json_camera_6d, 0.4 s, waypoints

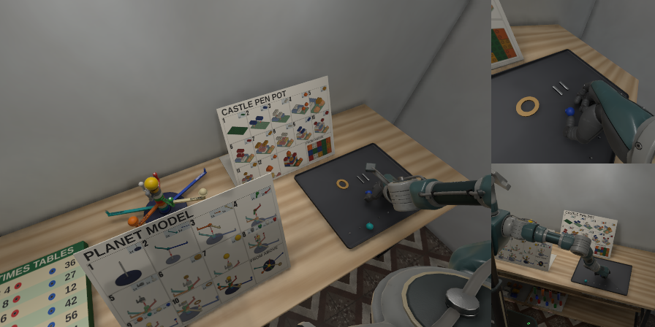R 429 101 811, -19 47 86, 70 -56 46, 16, tips 17 25 106, 17 69 108, 6 44 74, -10 40 66, -21 39 59. Base. Head -24 50. Camera 707, 0 -64 -77
{"arm": {"position": [0.429, 0.101, 0.811], "rotation": [-0.693, -0.687, 0.219, 0.695, -0.556, 0.456], "gripper": 0.016, "thumb": [0.017, 0.025, 0.106], "index": [0.017, 0.069, 0.108], "middle": [0.006, 0.044, 0.074], "ring": [-0.010, 0.040, 0.066], "little": [-0.021, 0.039, 0.059]}, "base": [0.000, 0.000, 0.000], "head": [-0.419, 0.872]}

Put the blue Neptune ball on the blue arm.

{"arm": {"position": [0.425, 0.109, 0.826], "rotation": [-0.684, -0.696, 0.219, 0.702, -0.546, 0.457], "gripper": 0.016, "thumb": [0.017, 0.025, 0.106], "index": [0.017, 0.069, 0.108], "middle": [0.006, 0.044, 0.075], "ring": [-0.010, 0.040, 0.065], "little": [-0.021, 0.039, 0.059]}, "base": [0.000, 0.000, 0.000], "head": [-0.419, 0.872]}
